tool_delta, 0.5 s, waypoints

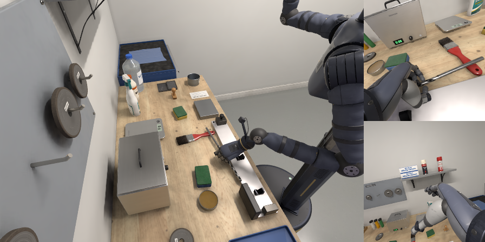R 356 87 982, -47 52 -71, -87 -39 29, 96, tips 15 -12 123, 21 106 124, 4 106 125, -13 107 122, -28 104 102. L 183 780 577, -12 93 34, 94 0 33, 6, tips 18 -32 106, 18 -61 108, 6 -44 74, -10 -40 66, -22 -39 59. Camera 792, -2 69 73, 100 3 0

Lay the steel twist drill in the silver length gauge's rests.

R500501501 L499499501500500500495t500499501i500504499m500500500r500500500l500500500
